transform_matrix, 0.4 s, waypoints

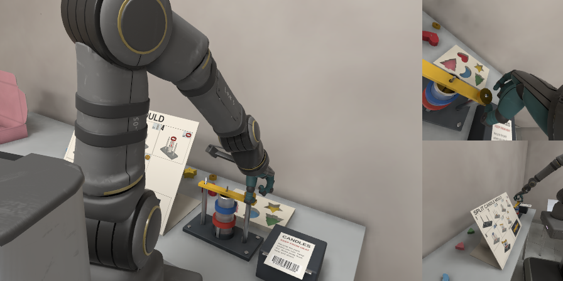R 378 -167 934, -1 0 -100, 85 -52 0, 21, tips 11 16 90, 14 63 91, 5 37 62. Base. Camera -250 -199 1313, 91 22 -36, 26 -96 7
matrix: 0.524 0.851 -0.005 0.378 0.851 -0.524 -0.004 -0.167 -0.006 -0.003 -1.000 0.934; gripper: 0.021; thumb: 0.011 0.016 0.090; index: 0.014 0.063 0.091; middle: 0.005 0.037 0.062
base: 0.000 0.000 0.000

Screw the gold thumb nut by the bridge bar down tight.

matrix: 0.525 0.851 -0.003 0.382 0.851 -0.525 -0.004 -0.160 -0.005 -0.001 -1.000 0.935; thumb: 0.015 0.016 0.091
